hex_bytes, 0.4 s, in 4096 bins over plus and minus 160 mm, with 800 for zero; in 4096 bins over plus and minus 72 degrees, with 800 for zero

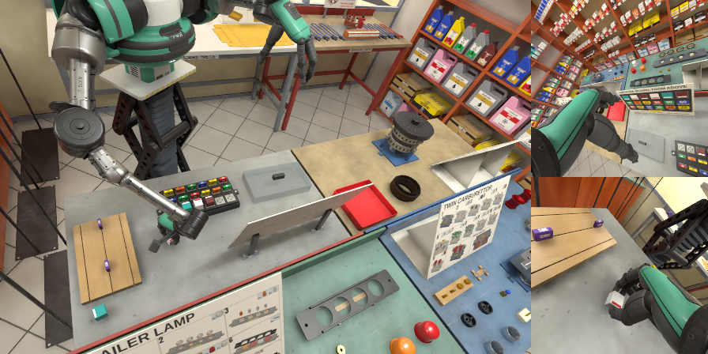R -146 837 447, 0 100 0, -70 1 72, 25, tips 15 25 125, 24 65 126, 6 65 126, -10 40 66, -21 39 59. L 102 317 631, 0 100 0, -87 0 49, 96, tips 15 12 123, 21 -106 124, 4 -106 125, -13 -107 122, -28 -104 102. Base. Camera 871, 14 74 66, 98 -19 0

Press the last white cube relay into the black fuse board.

8038087CF800800800E9A80E8B77C17F57C57E58017C57DA8028007D58128017DD800800800800800800000800800800800800800800800800800800800800800800800800800
